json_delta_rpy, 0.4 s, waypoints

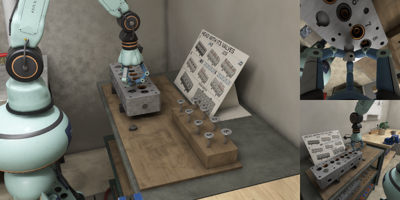R 362 25 157, -1 0 -100, 39 -92 0, 25, tips 0 -21 131, 17 10 131, -18 10 131. Base. Camera 147 -1128 681, 21 86 -45, 97 -26 -4

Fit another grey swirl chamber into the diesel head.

{"arm": {"position": {"x": -0.5, "y": 4.6, "z": -16.5}, "rotation": {"roll": 0.4, "pitch": 0.2, "yaw": -1.5}, "grip": 0.07, "thumb": {"thumb_x": 0.0, "thumb_y": 15.4, "thumb_z": -10.8}, "index": {"index_x": -21.7, "index_y": -11.2, "index_z": -18.0}, "middle": {"middle_x": 21.2, "middle_y": -11.9, "middle_z": -18.7}}, "base": {"forward": -0.2, "left": 0.0, "turn_left": 0.0}}
